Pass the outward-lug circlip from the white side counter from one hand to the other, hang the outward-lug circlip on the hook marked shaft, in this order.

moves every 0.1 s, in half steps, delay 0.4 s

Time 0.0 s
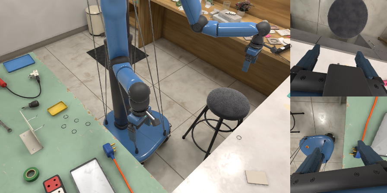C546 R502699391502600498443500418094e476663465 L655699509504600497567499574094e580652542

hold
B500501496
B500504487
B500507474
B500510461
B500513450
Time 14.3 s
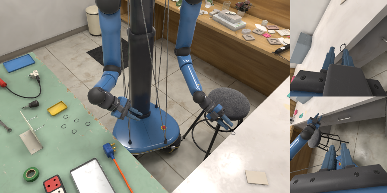C546 R501708419579561502464549420016e461698493 L625749437569531435453588493023e563699546

L504510495502508466500
L506508491504504468500
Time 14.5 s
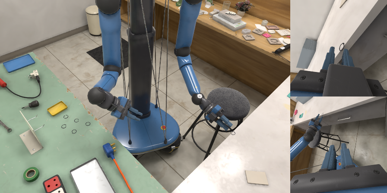C546 R501708419579561502464549420016e461698493 L625751438569523431464593495023e564699545

L507506490505502469500
L511504487502502479500
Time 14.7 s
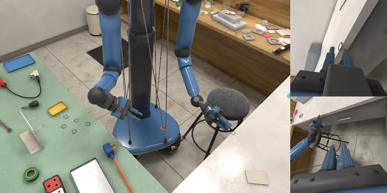C546 R501708419579561502464549420016e461698493 L625753438569514429477597497023e564699542

L512502486500502490500
L512500489
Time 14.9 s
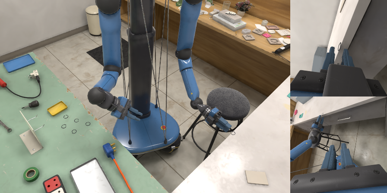C546 R501708419579561502464548420016e461698493 L625754437569506427490599499023e566699538

L507500492502500499500
L504498495
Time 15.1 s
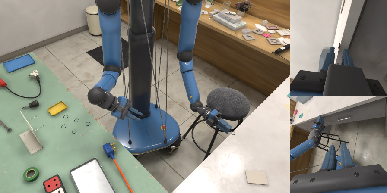C546 R501708419579561502464549420016e461698493 L626754435568501427498600500023e567699533

L502500499
hold
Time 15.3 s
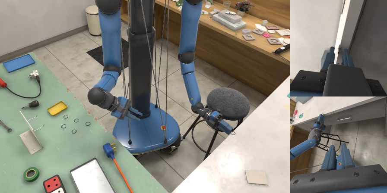C546 R501708419579561502464549420016e461698493 L628755434568500427500600500023e568699531

hold
L500500500500500500478
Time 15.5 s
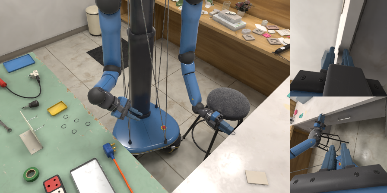C546 R501708419579561502464549420016e461698493 L628754433568500427500600500023e569699530

hold
hold
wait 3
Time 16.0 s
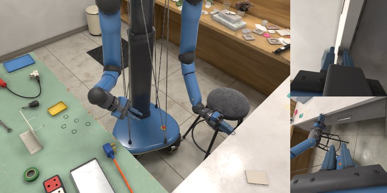C546 R501708419579561502464549420016e461698493 L628755433568500427500600500023e569699530

L500498503
R502498499500500497500 L500494503
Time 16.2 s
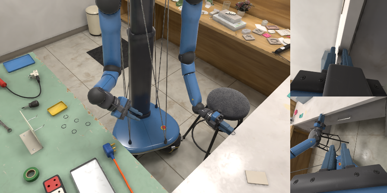C546 R501708419579561502464549420016e461698493 L628755433568500427500600500004e569699530

R504496499499498496500 L500490500500500503500
R509494498498496494500 L499482498500500507500
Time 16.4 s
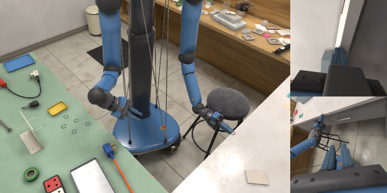C546 R501708419579561502464549420016e461698493 L628755433568500427500600500001e569699530

R513494498498496494500 L496474498501502512500
R515492497498496494500 L492472499501502522500
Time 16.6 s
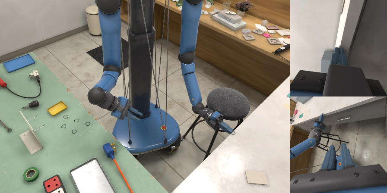C546 R501708419579561502465549420016e461698493 L628754434568500427500600500001e568699531

R515492497498496491500 L492472499503502528500
R516492498498494491500 L489472498504504529500
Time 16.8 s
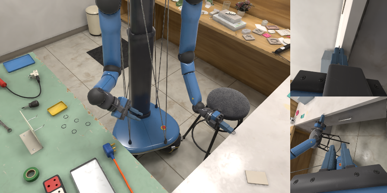C546 R502707418581559503467549419016e461698492 L628752433568502427498600501001e568699533

R518494497497494492500 L488476497503506528500
R518494497497496492500 L489480495502504523500
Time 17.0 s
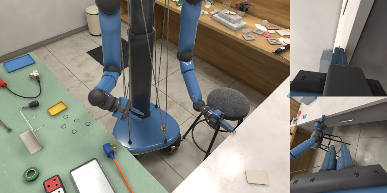C546 R504707418582557504469549419016e462698491 L628749433567508426490599501001e566699538

R516494498498496494500 L490484497503502520500
R516494498498496494500 L490486497503504520500
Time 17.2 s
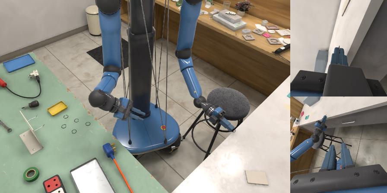C546 R506706418584554505473550418016e462698491 L626746433565517426479598503001e564699543

R518496497498496491500 L492488499504504519500
R519496499498496491500 L492488499503504518500
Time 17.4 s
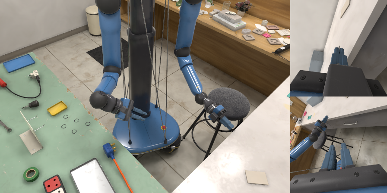C546 R508705417585552506476550417016e462698490 L625744433562523425470595504001e563699546

R519496499500496493500 L490488497504504519500
R520496497498496494500 L489488498507504522500
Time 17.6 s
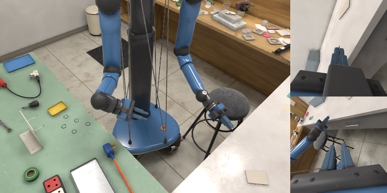C546 R510705417586550507478550416016e462697490 L624742432558528424462592506001e562699547

R522496499497494492500 L485488496507506527500
R523496501498494491500 L482486496505508531500
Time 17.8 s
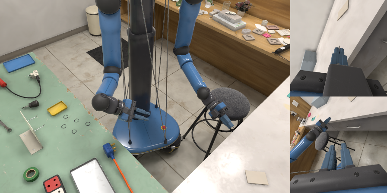C546 R512704417588547508481550415016e462697489 L623741432555533424456590507001e562699548

R524496499498496491500 L478484494506510532500
R524496499497496492500 L476482495508510534500
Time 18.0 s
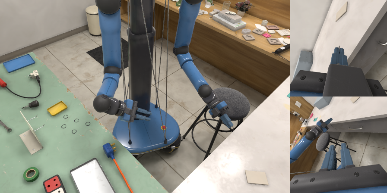C546 R514704416589545510484550415016e462697488 L622740432551539424449585510001e561699548

R524498499497496492500 L476482495506512535500
R527498500498496491500 L476484495506512535500
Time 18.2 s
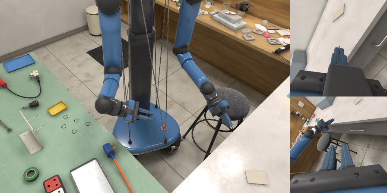C546 R517704416590542511488550414016e463697488 L620738431544547423440579513001e561699548

R527498500498494491500 L475484493506512535500
R527498500498494491500 L475484493505514534500
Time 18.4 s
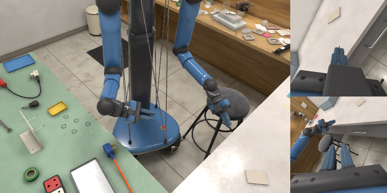C546 R519703416591539513491549413016e463697487 L617736431535554423431570518001e561699547

R528500501498496491500 L476484495505514534500
R528500501497496492500 L475484496505514534500
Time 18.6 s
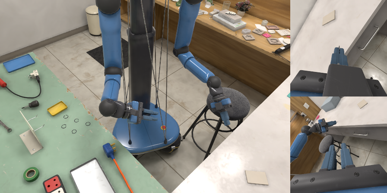C546 R522703416592536514494549413016e464697487 L615734430523560423423559523001e562699545

R527500503497496492500 L475484496504514532500
R527500503497494492500 L475486496504514532500
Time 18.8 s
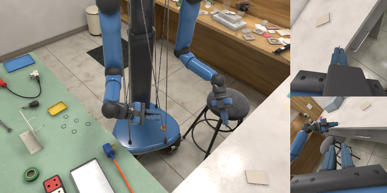C546 R525703416593533516497548413016e464697485 L612732430511563423417549528001e563699542

R528500501500496493500 L475484496502516533500
R528500501500496493500 L474482495500516534500
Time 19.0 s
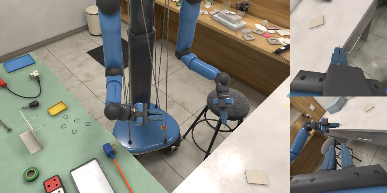C546 R529703416594531517500548412016e465697485 L609731429499565424413537533001e565699540

R528502501497496492500 L472484496500516534500
R528502501497496492500 L472484496499518533500
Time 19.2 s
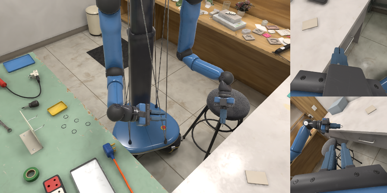C546 R532703417594528519504547412016e466696484 L606729429487565426411526538001e567699537

R527502503498496494500 L475482496498518531500
R527500503498496494500 L473482497498516531500
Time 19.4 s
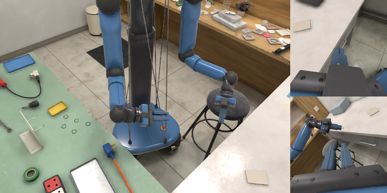C546 R535703417594526520507546412016e466696483 L603727428474563427411514544001e570699534

R527500503500496493500 L470482497496516532500
R527504503500496493500 L472482496495516534500
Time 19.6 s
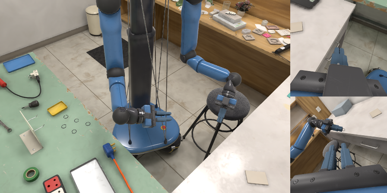C546 R538704417595523522509545411016e467696483 L600725428461559429413503550001e572698531

R527504503498496494500 L472482496494518532500
R528502504498496494500 L471482494492518530500
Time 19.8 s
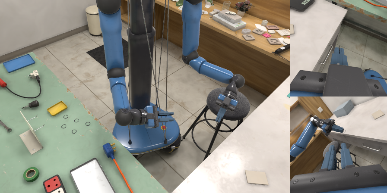C546 R541704417595521523512544411016e468695482 L597723427450553431417493555001e575698528

R528502504498496494500 L469482495492516530500
R527502503498496494500 L469480495492516533500
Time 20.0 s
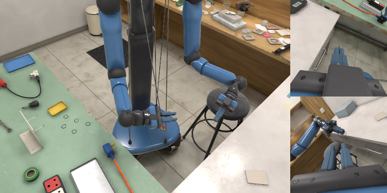C546 R544704418595518525514544411016e469695481 L594721427439544434422483560001e577697526

R527504503498498494500 L469480495491516532500
R528504504498498494500 L470480497491514532500
